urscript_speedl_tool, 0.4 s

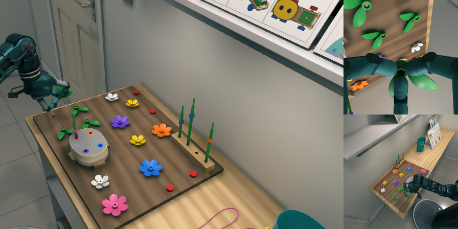R -349 659 930, 28 78 56, 12 -61 79, 13, tips 0 -14 136, 13 7 136, -13 7 135. Base. Camera 1634, 4 61 80, 100 -7 0

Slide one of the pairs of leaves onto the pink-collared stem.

speedl(in_tool([-0.056, -0.026, -0.037, 0.22, 0.12, -1.43]), a=5)
rq_move(255)
set_thumb([0.000, 0.000, 0.000])
set_index([0.000, 0.000, 0.000])
set_middle([0.000, 0.000, 0.000])
set_base([0.000, 0.000, 0.000])
